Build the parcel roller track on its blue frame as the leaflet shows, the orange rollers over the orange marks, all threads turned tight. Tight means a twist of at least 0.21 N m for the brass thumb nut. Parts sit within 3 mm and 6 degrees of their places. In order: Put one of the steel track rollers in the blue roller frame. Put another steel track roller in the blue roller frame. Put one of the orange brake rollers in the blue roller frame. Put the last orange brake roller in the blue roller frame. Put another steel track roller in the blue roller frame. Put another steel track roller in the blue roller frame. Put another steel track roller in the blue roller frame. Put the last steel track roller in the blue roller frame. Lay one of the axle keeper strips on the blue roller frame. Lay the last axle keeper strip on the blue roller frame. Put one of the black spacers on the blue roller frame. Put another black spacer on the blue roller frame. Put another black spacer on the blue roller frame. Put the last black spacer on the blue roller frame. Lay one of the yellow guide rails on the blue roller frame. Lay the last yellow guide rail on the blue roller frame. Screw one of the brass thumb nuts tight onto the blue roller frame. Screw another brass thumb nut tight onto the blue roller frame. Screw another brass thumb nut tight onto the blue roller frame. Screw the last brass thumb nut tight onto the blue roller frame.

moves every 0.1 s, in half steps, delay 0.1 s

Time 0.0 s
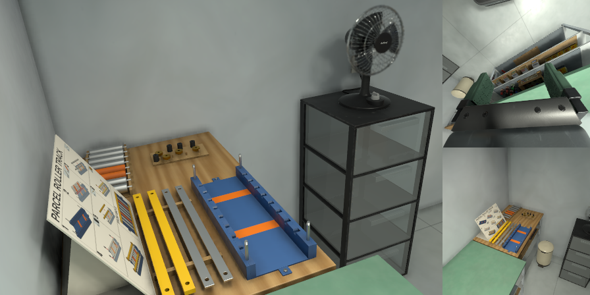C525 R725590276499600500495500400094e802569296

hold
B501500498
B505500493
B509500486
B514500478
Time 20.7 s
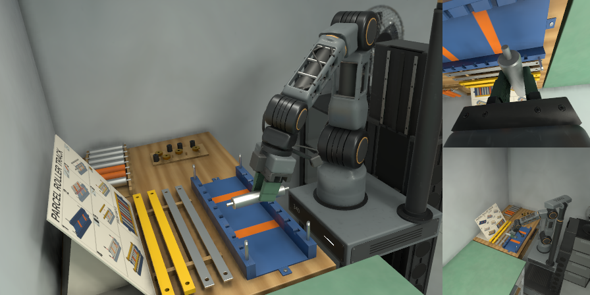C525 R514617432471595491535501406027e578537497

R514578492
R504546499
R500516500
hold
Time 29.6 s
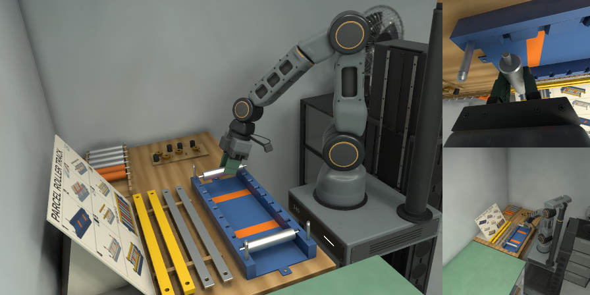C525 R491635503462591486535500406027e575537494

hold
hold
hold
R499518501
R497536503501500501500
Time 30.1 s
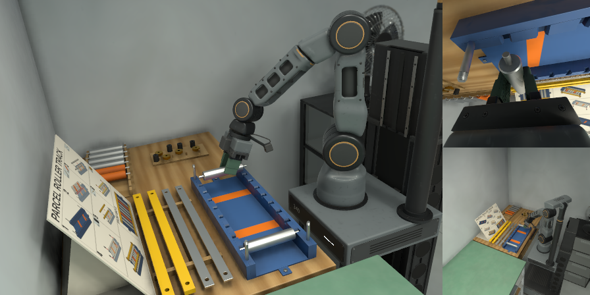C525 R491635503462591486535500406027e575537494

R499534501
R500524500
R500518500
R500514500
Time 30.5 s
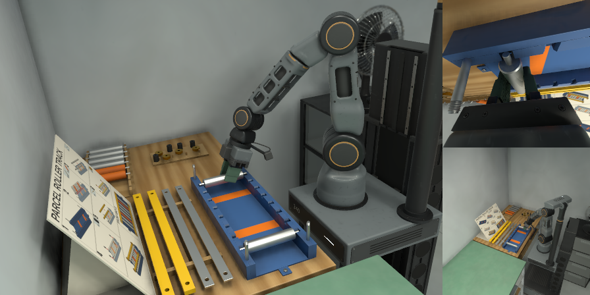C525 R490642504461591486535501406027e569538495

hold
R500502500
hold
hold
R500500500500500500510
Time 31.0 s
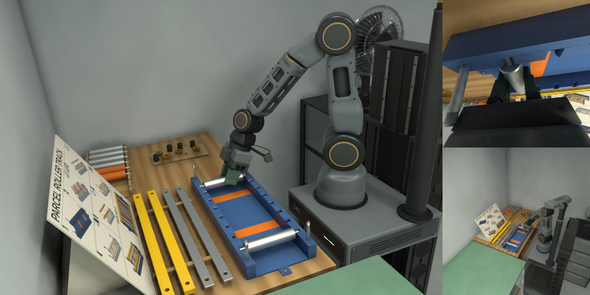C525 R490643504461591486535501406027e567538496

R500500500500500500507
hold
hold
R500496500
R500476500
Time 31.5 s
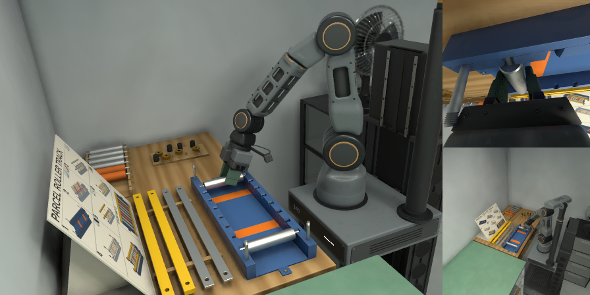C525 R490643503461591486535501406034e567538496

R496452501500502500500
R477432505492518500500
R454424510482538498500
R430438516475558496500
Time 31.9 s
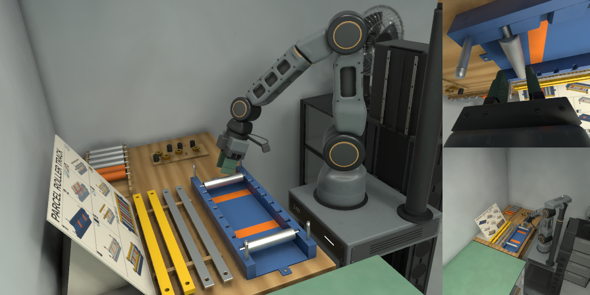C525 R487632504460591486526496403034e573537494

R416458519469570496500
R409476520465576498500
R409484520462578498500
R409488520459578497500
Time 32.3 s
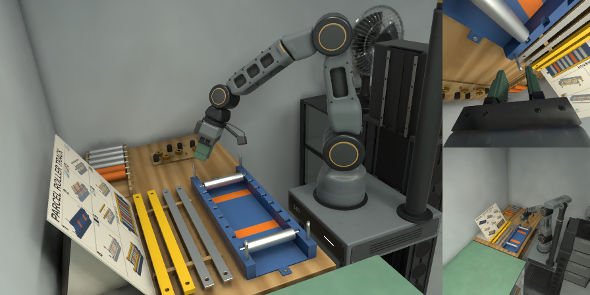C525 R469623508455588486474473407034e565538496

R407492521459576497500
R409494523459574497500
R410496522458574499500
R410500522458574499500
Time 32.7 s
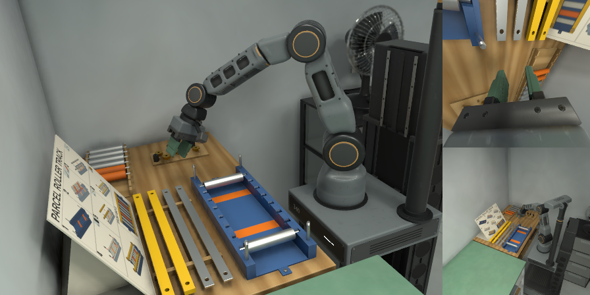C525 R449621513450585486431451447034e550542500

R410502522456574497500
R407502521453572497500
R409504520452572499500
R410506522452572499500
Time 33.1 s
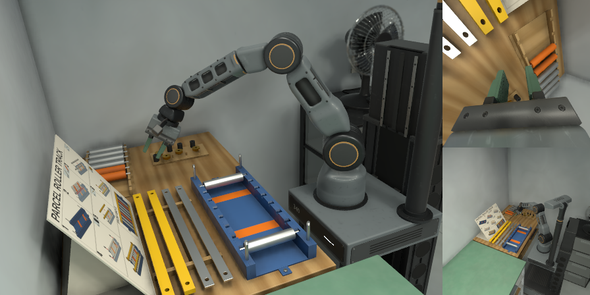C525 R429621517445582486417445509034e535549504

R410508522452570499500
R407512521449568499500
R407518521448568500500
R410526522449568499500
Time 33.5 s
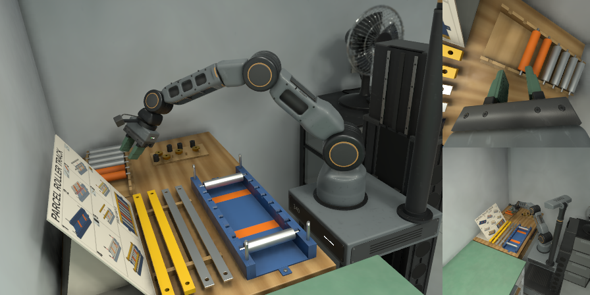C525 R410623522439578486436462567034e521561508

R417536520451562497500
R436548514462546500500
R460552510474530502500
R480532505487516501500
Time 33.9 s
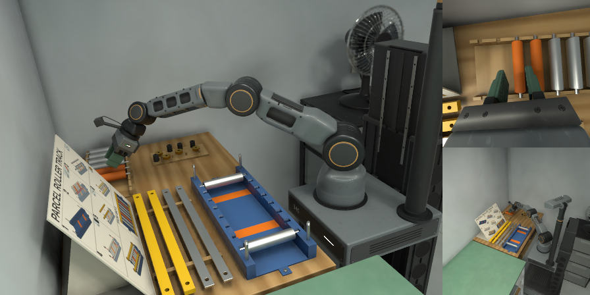C525 R394631525435575486468490594034e508579511

hold
hold
hold
R487524498
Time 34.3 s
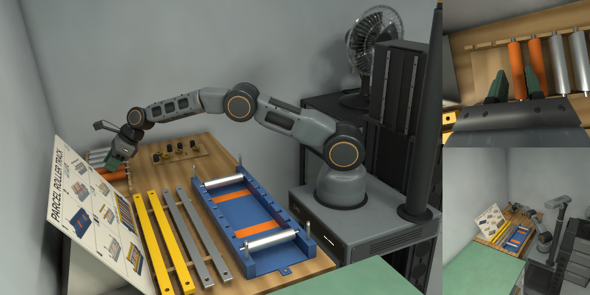C525 R392634526434574486472493596034e506584512

R475544496
R469548493
R472536494
R483520497
